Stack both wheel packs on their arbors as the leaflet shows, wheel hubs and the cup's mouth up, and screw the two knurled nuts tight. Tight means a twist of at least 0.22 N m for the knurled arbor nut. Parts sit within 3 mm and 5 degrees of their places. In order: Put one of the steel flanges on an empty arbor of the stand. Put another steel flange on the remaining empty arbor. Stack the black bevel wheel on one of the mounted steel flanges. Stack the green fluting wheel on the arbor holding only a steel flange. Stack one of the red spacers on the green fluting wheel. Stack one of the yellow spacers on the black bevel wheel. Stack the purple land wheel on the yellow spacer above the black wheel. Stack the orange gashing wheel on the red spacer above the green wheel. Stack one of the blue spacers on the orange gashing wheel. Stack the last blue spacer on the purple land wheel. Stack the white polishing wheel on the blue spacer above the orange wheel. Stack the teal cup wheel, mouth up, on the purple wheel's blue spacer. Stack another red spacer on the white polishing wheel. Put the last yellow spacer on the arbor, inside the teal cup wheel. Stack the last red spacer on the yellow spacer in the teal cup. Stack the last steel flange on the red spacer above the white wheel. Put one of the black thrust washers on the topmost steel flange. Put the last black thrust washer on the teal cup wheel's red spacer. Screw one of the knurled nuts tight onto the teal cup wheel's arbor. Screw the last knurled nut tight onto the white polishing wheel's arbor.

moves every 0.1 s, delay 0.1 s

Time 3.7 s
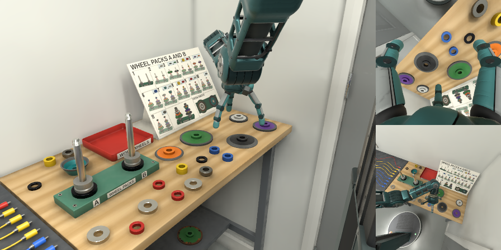C524 R536599486500600500407500538148t500416653i573542653m427542653e528541427

hold
R499500500
R494499499500497501500
R487497499500493502500
R478496497500488503500
R470494494500483505500
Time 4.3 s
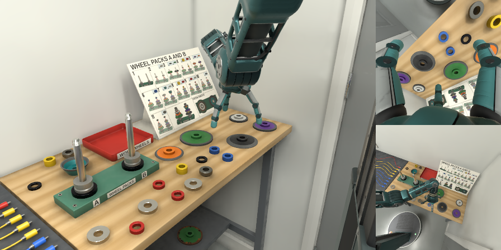C524 R531598485498600500404498529148t500416653i573542653m427542653e526542425

R463492491500478506500
R458489487500474506500
R455487482500470505500
R453484477500466505500
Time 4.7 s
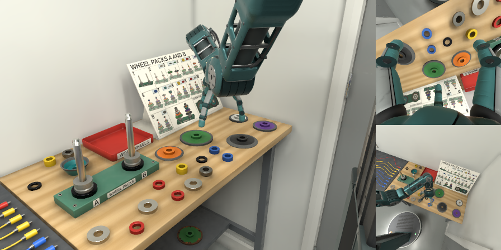C524 R515594480490599497401490494148t500416653i573542653m427542653e521547418

R454483472500464505500
R457481467501462504500
R462480463502461502500
R468480461502461500500
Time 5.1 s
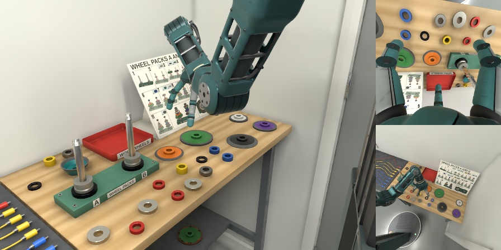C524 R497586467488599493418487444148t500416653i573542653m427542653e516553406

R474480461502463499500
R480481462503465498500
R485481465504467498500
R490483468504471498500
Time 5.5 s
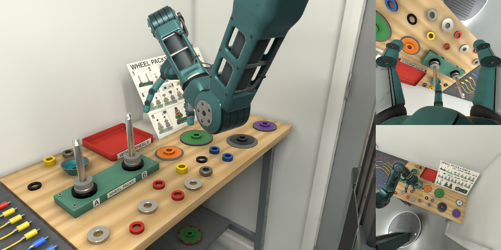C524 R489578451495600494456492411148t500416653i573542653m427542653e516558395

R494485473504475497500
R496488478504479497500
R497490484503484498500
R499494490502490499500
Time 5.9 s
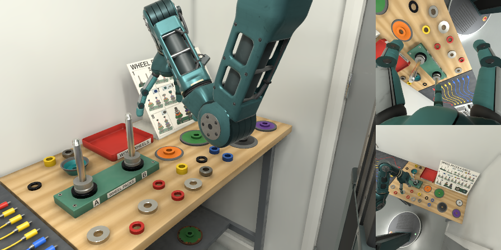C524 R487573441500600500485499401148t500416653i573542653m427542653e517560388

R500497496
R500499499500499500500
hold
hold
B500500497
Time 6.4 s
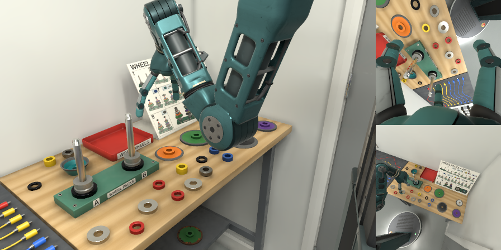C524 R487572440500600500489500401148t500416653i573542653m427542653e517560388

B500500489
B500500475
B500500460
R501500501 B500500446
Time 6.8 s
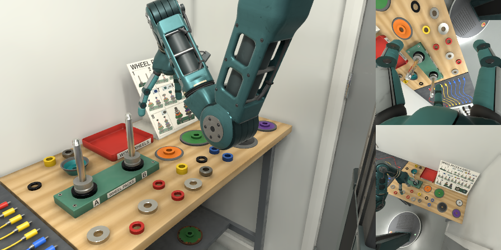C524 R491572443500600500484500401148t500416653i573542653m427542653e519560390

B500500436
B500500429
R501500500 B500500423
B500500420
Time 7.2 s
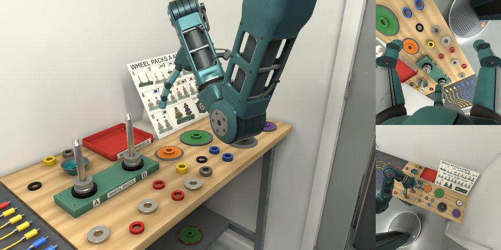C524 R507572453500600500466500406148t500416653i573542653m427542653e525560396

B500500421
B500500424
B500500430
B500500439
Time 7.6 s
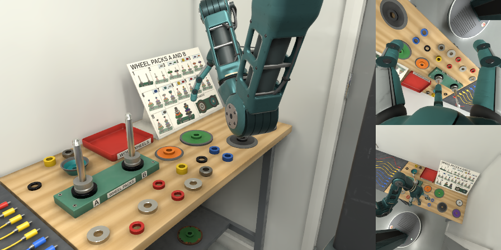C524 R528572461500600500446500416148t500416653i573542653m427542653e533560401

B500500451
B500500463
B500500478
R498500500 B501500490
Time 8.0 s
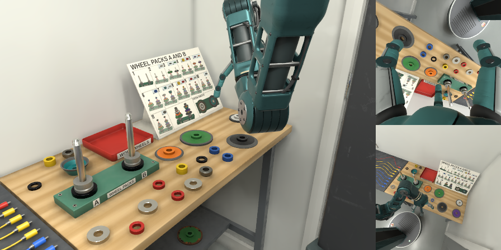C524 R542572464500600500436500423148t500416653i573542653m427542653e538560403

B507500490
B516500477
B526499461
B535498447
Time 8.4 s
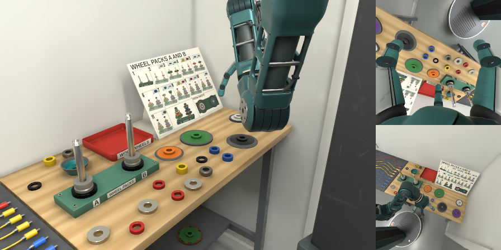C524 R544571466500600501432500427148t500416653i573542653m427542653e537560409

R500501504 B543498436
B549497429
B552496423
B552496422
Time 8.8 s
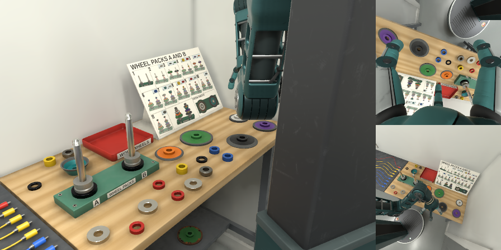C524 R555572483500600500420500440148t500416653i573542653m427542653e538560428

B550497426
B547497433
R501500499 B541498440
B533498451
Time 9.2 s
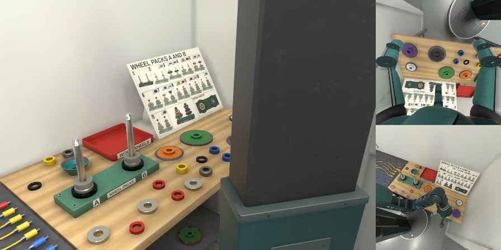C524 R570572498500600500409500458148t500416653i573542653m427542653e542560446

B524499465
B513499481
R499499497
R498499497
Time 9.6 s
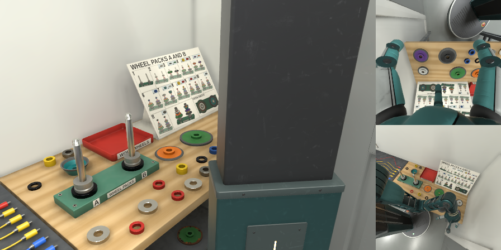C524 R578572504500600500406500466148t500416653i573542653m427542653e544560452

hold
hold
hold
hold
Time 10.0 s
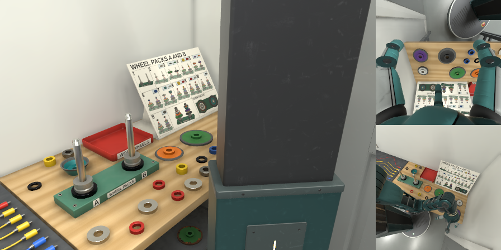C524 R577572502500600500406500466148t500416653i573542653m427542653e544560452

hold
hold
hold
R491499496500498500500t500505500i495497500m505497500
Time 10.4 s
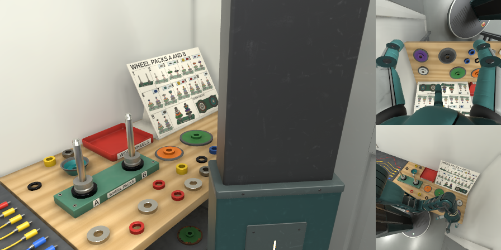C524 R577572503500600500406500466148t500416653i573542653m427542653e544560452

R481500494500495500500t500511500i491495500m509495500
R468505489500492500500t500511500i490494500m510494500
R458510485500490500500t500509500i491495500m509495500
R451514481500488500500t500506500i491495500m509495500
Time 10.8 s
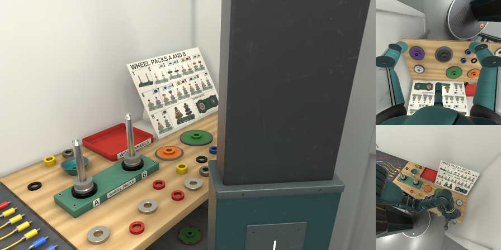C524 R568573499500600500409500459129t500427653i563536653m437536653e538562444

R449515480500487501500t500505500i491495500m509495500
R449517480500487501500t500506500i491495500m509495500
R449518481500487501500t500507500i491495500m509495500
R449518481500486501500t500508500i490494500m510494500
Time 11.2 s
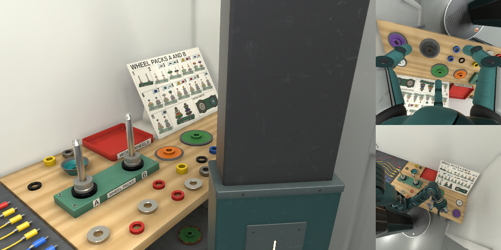C524 R548579491501600500418501443108t500434653i552530653m448530653e535564427

R449517480500485501500t500508500i490494500m510494500
R451517479500485501500t500508500i496498500m504498500
R454517477499484501500t500508500i496498500m504498500
R457517473499483501500t500508500i497498500m503498500
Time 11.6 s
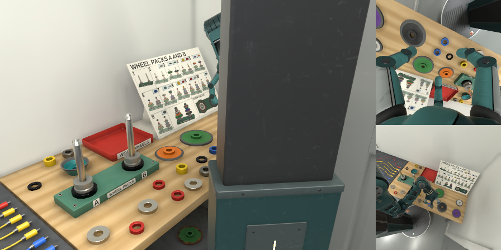C524 R528586482501600501431502427087t500444653i543525653m457525653e541563417

R459518468499482502500t500503500i499500500m501500500
R463520464499481502500t500505499i489494498m511494498
R468522460499480501500t500502500i499499500m501499500
R474525459500480501500t500506499i493496499m507496499
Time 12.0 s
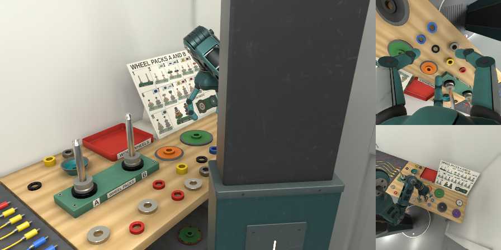C524 R512594468501600501452501412074t500451652i537522652m463522652e554560416

R480528459499480501500t500501500i504502500m496502500
R484531460499481501500
R486534460499481501500
R488537464499482501500
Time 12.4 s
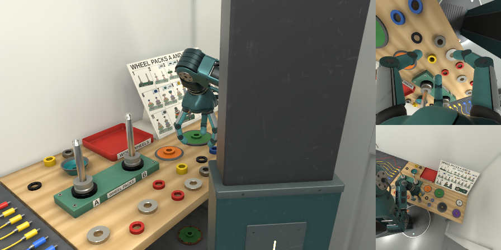C524 R505605452501600501478502402075t500453652i539522652m461523652e566558427

R490537469498484501500
R493530479498490501500
R496522487499495501500
R498512495
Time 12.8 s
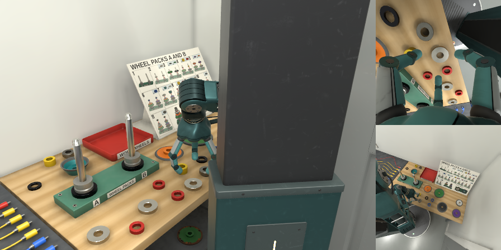C524 R502618441500600500497500400076t500453652i540523652m460523652e566558435

hold
R500500500
hold
hold
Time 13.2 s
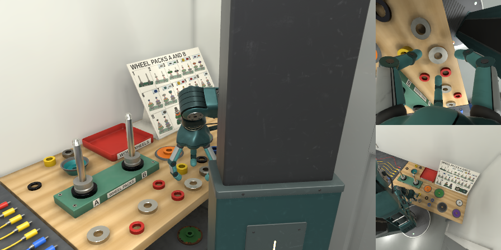C524 R501620440500600500498500400076t500453652i540523652m460523652e566558435

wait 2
R500501500t500505500i496498500m504498500
R500504500
R500506500t500505500
R500506500t500507499i491495499m509495499
R500505500500499500500t500501500i499499500m501499500
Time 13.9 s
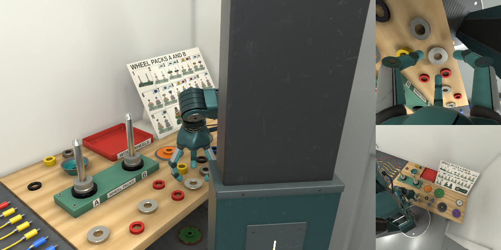C524 R501622440500600500498500400068t500458652i537521652m463521652e566558435

R499506500
R500506500i503502501m497502501
R500506500
R500506500
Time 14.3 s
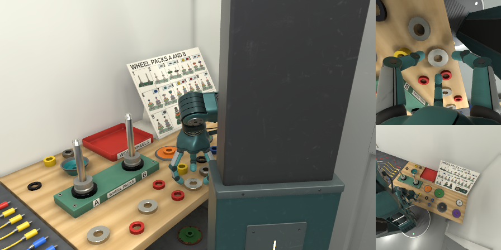C524 R501624440500600500499500400065t500459652i535520652m465520652e565558435

R500506500
R500506500
R500506500
R500505500
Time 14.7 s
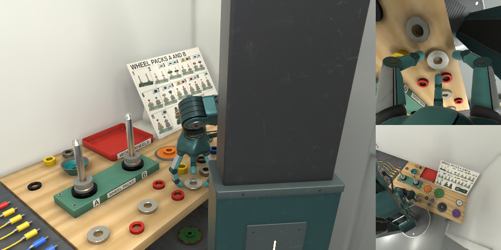C524 R501627440500600500499500400066t500459652i536521653m464521653e565558435

R500504500
R499503500
R500504500
R500504500
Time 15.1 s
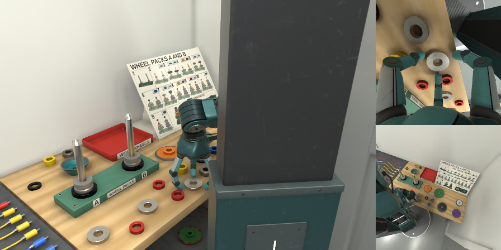C524 R501629440500600500499500400066t500459652i536521653m464521653e565558435

R500504500
R500500500
hold
hold
hold
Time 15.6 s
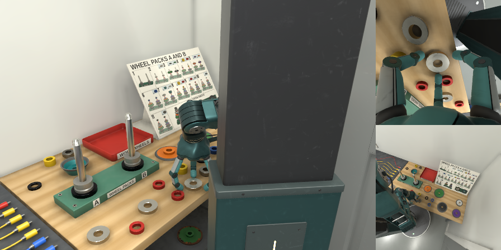C524 R501629440500600500499500400066t500459652i536521652m464521653e565558435

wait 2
R500501501t500501500i499499500m501499500
R500502501t500505500i496497500m504497500
hold
Rt500505500m504497500
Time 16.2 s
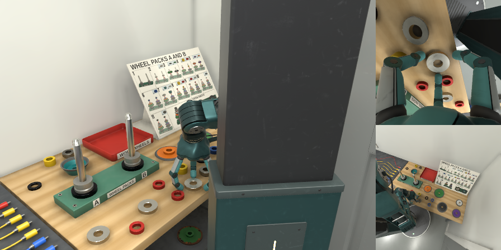C524 R501629440500600500499500400061t500463652i535520652m466520653e565558435

Rt500505500i496497500m504497500
Rt500505500i496497500m504497500
Rt500505500m504497500
Rt500499500i496497500m504497500
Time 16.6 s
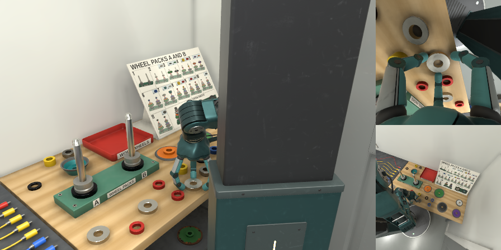C524 R501629440500600500499500400053t500468652i532518652m470517652e565558435

R500502501500500500500i496498500m504497500
Ri496498500m500500499
Ri496498500m499500500
Rt500504499i496497499m505497499
Rt500511497i488493496m513492496
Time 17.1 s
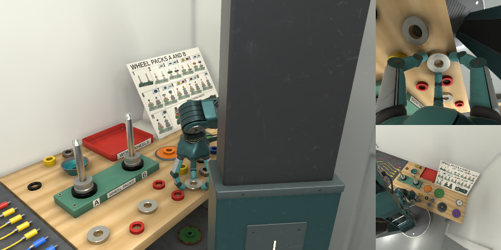C524 R501629440500600500499500400051t500466652i529517652m471517652e565558435

Rt500516495i481489492m521488492
Rt500516494i480488491m521488491
R500501500
Ri481489492
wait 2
R500493500
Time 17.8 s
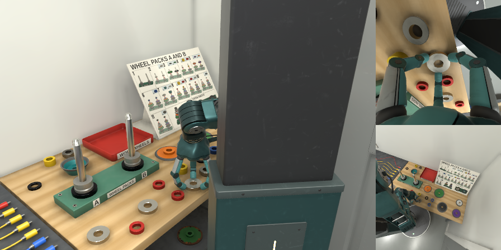C524 R501630440500600500499500400046t500469652i527516652m473516652e565558435

R499484501
R495473503500497500500
R491465505500493500500
R485457507500490499500
